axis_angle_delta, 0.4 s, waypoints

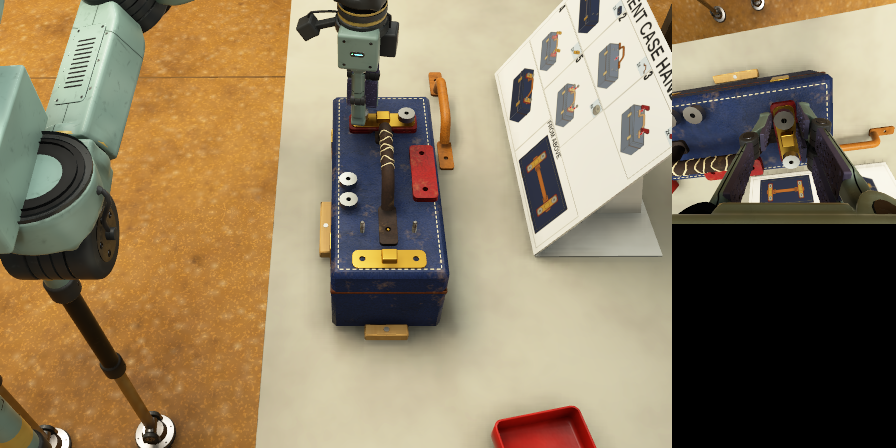R 609 220 972, 0 0 -100, 24 97 0, 30. Base. Camera 521 -524 1639, 4 62 -78, 100 -8 -1

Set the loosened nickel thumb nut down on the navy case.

position: 0.0 0.0 0.0; rotation: 0.36 -0.22 -0.91 0.1; gripper: 1.8
